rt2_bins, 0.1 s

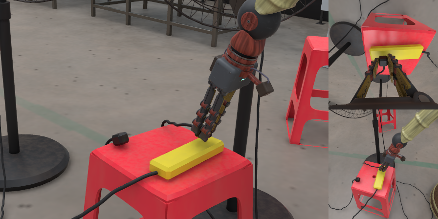R 770 21 536, 35 0 -94, 1 100 0, 29. Camera 211 810 962, 61 -70 -38, -74 -67 5

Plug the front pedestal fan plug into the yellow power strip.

0 128 128 128 128 128 128 255
